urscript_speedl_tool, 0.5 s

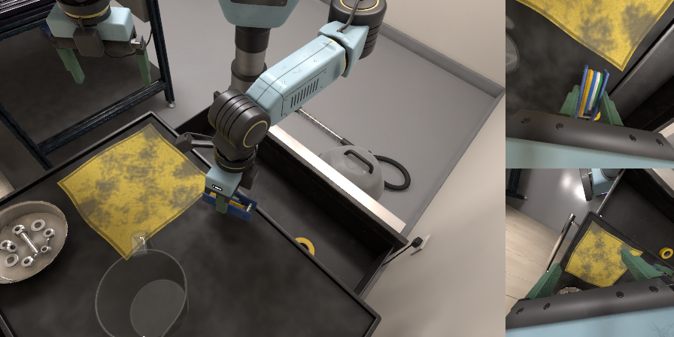R -221 400 443, 0 100 0, 100 0 2, 110. L -1 541 275, -6 99 -11, 41 13 91, 36. Camera 735, 8 84 54, 100 -9 0

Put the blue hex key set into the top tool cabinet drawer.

speedl(in_tool([0.000, 0.000, 0.000, 0.00, 0.00, 0.00]), a=5) # right
rq_move(0) # right
speedl(in_tool([-0.108, 0.179, -0.040, -0.20, 0.03, 0.51]), a=5) # left
rq_move(255) # left
